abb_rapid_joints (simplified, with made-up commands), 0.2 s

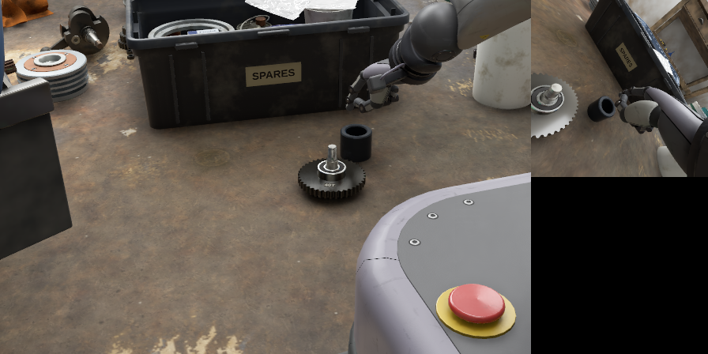R joints 96 15 48 68 62 28 -106, 655 -31 70, 10 1 -100, 98 18 10, 0, tips 27 66 79, 24 92 102, 5 34 54, -9 32 50. Torso joints 9. Camera -249 353 561, 84 -20 -51, -26 -97 -4
MoveAbsJ [96.1,15.3,47.5,68.0,62.1,27.8,-106.2], v10, fine, tool0;
g_MoveTo 0.0;
Set_thumb [27.3,65.7,79.4];
Set_index [24.1,91.8,101.9];
Set_middle [4.6,33.9,53.5];
Set_ring [-8.7,32.1,49.5];
Set_torso [9.0];

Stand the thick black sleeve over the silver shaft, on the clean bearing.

MoveAbsJ [91.4,9.0,53.5,50.5,85.7,29.9,-134.9], v400, fine, tool0;
g_MoveTo 0.3;
Set_thumb [28.0,65.9,79.5];
Set_index [23.6,91.5,102.1];
Set_middle [4.4,34.0,53.3];
Set_ring [-8.6,32.1,49.4];
Set_torso [9.9];
